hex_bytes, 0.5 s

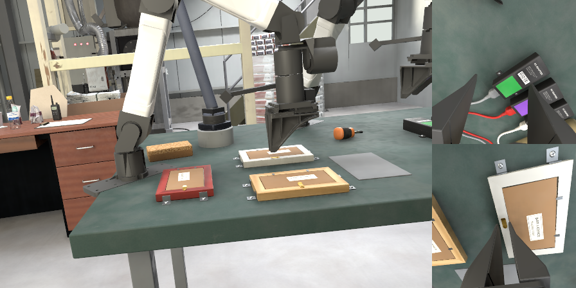R 103 191 767, 1 100 -4, -5 4 100, 15. L 465 122 914, -6 100 3, 70 2 71, 75. Camera 232, -2 22 97, 100 9 0

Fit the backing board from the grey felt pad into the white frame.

82E8048AE7E0807803CDE800800800800800800000
